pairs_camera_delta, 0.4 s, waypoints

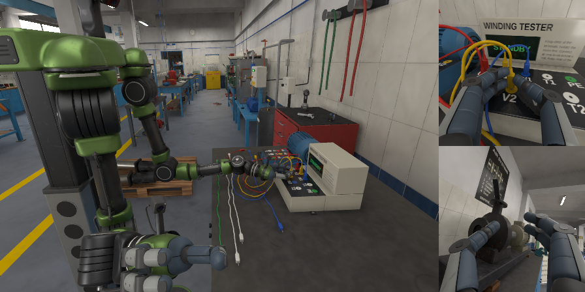R -29 119 228, 45 -32 -83, -89 -8 -45, 40, tips 0 -29 145, 12 28 147, -12 28 146. L 322 118 1050, 98 1 21, 19 40 -90, 5, tips 0 9 143, 12 -12 146, -12 -13 146. Base. Camera 1531, -3 -94 -35

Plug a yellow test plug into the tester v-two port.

R: position x=+0 y=+0 z=+0 grip=+1 thumb thumb_x=+0 thumb_y=+0 thumb_z=+0 index index_x=+0 index_y=+1 index_z=+0 middle middle_x=+0 middle_y=+0 middle_z=+0 | L: position x=-1 y=+14 z=+5 rotation rx=+0.5 ry=+1.2 rz=-3.2 grip=-5 thumb thumb_x=+0 thumb_y=-34 thumb_z=-24 index index_x=+0 index_y=+32 index_z=-18 middle middle_x=+0 middle_y=+31 middle_z=-18 | base forward=+0 left=+0 turn_left=+0.0
